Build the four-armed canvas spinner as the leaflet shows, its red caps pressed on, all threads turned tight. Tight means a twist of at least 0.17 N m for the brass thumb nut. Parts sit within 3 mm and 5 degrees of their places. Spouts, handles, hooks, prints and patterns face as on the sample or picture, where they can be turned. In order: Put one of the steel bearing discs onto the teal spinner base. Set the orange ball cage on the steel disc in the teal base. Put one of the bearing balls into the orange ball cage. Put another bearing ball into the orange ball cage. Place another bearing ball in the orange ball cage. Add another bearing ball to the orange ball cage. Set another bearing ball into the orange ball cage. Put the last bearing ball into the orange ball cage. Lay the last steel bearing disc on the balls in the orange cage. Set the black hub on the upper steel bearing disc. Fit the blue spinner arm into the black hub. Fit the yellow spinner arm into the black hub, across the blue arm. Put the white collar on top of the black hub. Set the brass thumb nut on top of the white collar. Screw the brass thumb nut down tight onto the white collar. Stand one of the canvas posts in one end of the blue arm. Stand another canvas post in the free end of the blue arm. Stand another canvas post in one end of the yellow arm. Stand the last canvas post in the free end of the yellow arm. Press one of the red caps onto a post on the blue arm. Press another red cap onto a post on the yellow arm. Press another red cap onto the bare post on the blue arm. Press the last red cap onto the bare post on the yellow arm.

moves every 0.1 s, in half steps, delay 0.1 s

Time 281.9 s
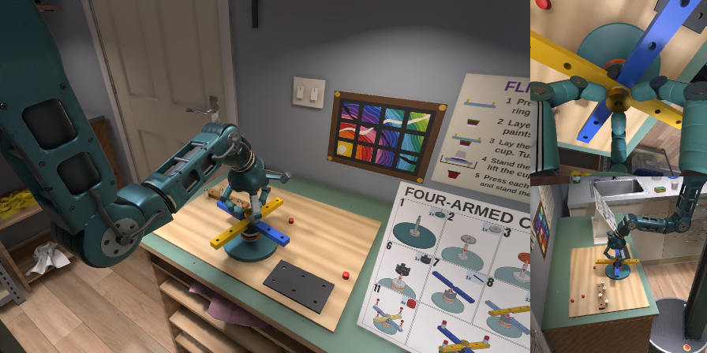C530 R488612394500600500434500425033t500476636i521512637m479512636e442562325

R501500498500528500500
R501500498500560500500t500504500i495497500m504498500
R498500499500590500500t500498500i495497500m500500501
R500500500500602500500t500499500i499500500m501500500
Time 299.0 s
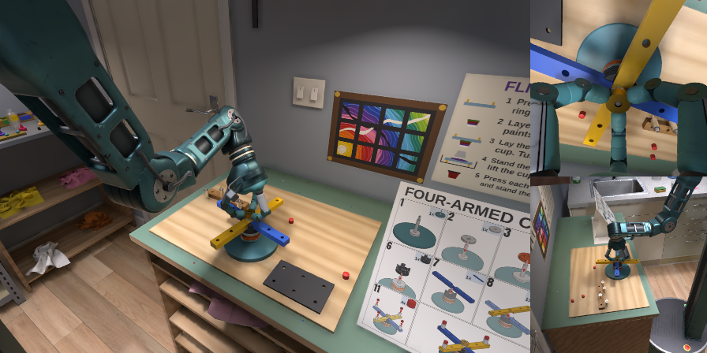C530 R488613394501600499432501574023t500480636i517510636m483510636e450557347

Rt500503498i495497496m506496496
Rt500501499i498499499m502499499
R502498501502494501500t500499500i501500500m499500500
R502498501502486501500t500499500m499501500
R503500499500474500500t500498500i501501500m498501500
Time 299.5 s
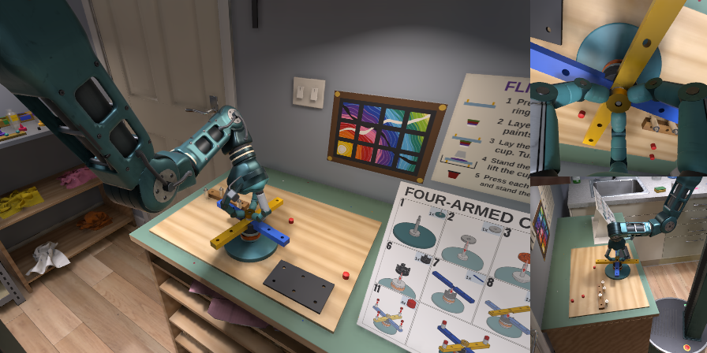C530 R488612394500600500431500572025t500479636i518510636m482510637e450557346

R500500500499444502500t500497500i501501500m498501500
R500500500499412502500i502501499m498501500
R501500498500398500500
R499500497503394499500
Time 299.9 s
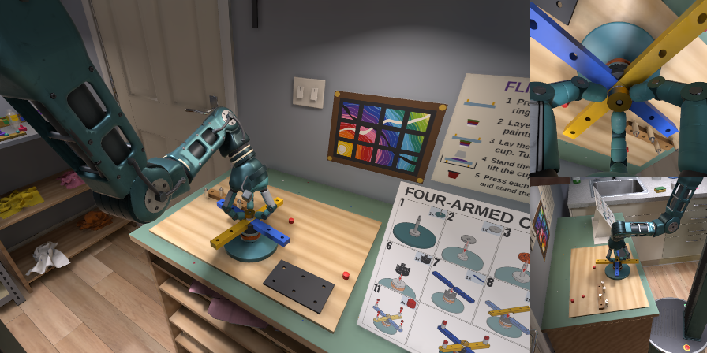C530 R488612394499600499408499540030t500476636i520512637m480512637e447559341

R499500497502394501500
R501500498500396500500
R500502500500396500500
R500500500502402501500m499500500
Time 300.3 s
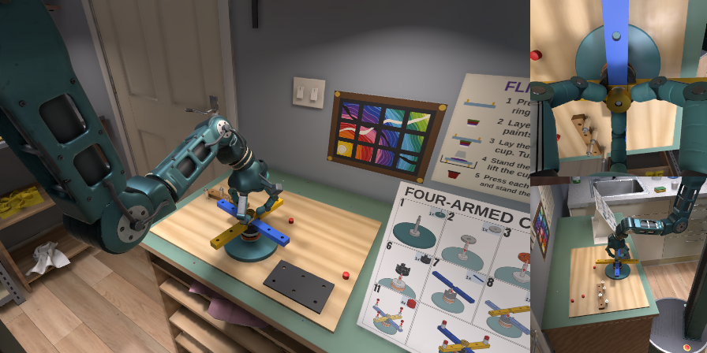C530 R488612394499600499407499463031t500476636i521512636m479512637e443562329

R502498501503436499500i501500501
hold
hold
hold
